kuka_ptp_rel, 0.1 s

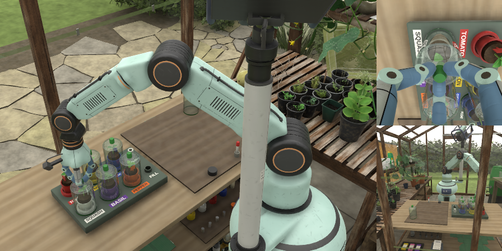R joints -38 47 78 -2 51 70, 472 380 163, 0 2 -100, 86 -50 -1, 13, tips 0 -13 146, 13 7 146, -13 7 146. Torso joints 320. Base. Camera -423 753 1076, 58 -55 -60, -68 -73 1

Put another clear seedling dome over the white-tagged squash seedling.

GRIP(15.3)
SET_thumb({thumb_x 0.0, thumb_y -2.7, thumb_z 0.6})
SET_index({index_x 3.2, index_y 2.1, index_z 0.7})
SET_middle({middle_x -3.1, middle_y 2.0, middle_z 0.6})
